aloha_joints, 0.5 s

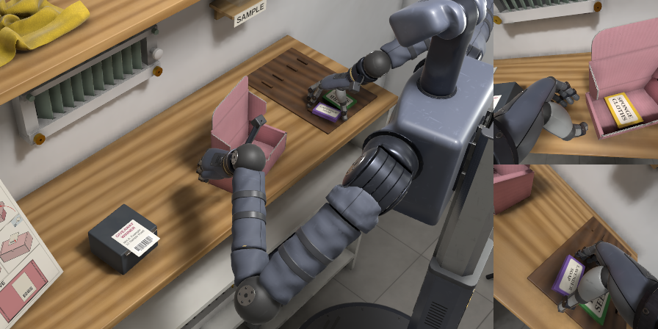R joints 12 87 -52 128 19 -39 76, 393 -338 883, 3 6 -100, 100 1 3, 96, tips 15 -9 124, 21 101 126, 4 103 125, -13 103 122, -27 100 104. L joints 27 45 -40 129 32 -73 75, 468 111 977, 2 -47 -88, -99 -12 4, 47, tips 15 -16 124, 21 -78 125, 4 -78 125, -13 -78 122, -27 -80 109. Torso joints 758. Base. Camera -165 1223 2268, 33 -63 -70, -87 -50 5
[0.463, 0.777, -0.703, 2.258, 0.566, -1.283, 1.306, 0.49, 0.015, -0.016, 0.124, 0.021, -0.078, 0.125, 0.004, -0.078, 0.125, -0.013, -0.078, 0.122, -0.027, -0.080, 0.109, 0.205, 1.517, -0.899, 2.239, 0.328, -0.684, 1.320, 1.00, 0.015, -0.009, 0.124, 0.021, 0.101, 0.126, 0.004, 0.103, 0.125, -0.013, 0.103, 0.122, -0.027, 0.100, 0.104, 0.758, 0.000, 0.000, 0.000]

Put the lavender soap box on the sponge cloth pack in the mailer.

[0.463, 0.778, -0.703, 2.259, 0.567, -1.283, 1.306, 0.49, 0.015, -0.016, 0.124, 0.021, -0.078, 0.125, 0.004, -0.077, 0.125, -0.013, -0.078, 0.122, -0.027, -0.080, 0.109, 0.205, 1.517, -0.899, 2.239, 0.332, -0.686, 1.316, 0.60, 0.015, 0.010, 0.125, 0.021, 0.088, 0.125, 0.004, 0.083, 0.125, -0.013, 0.085, 0.122, -0.027, 0.082, 0.109, 0.758, 0.000, 0.000, 0.000]
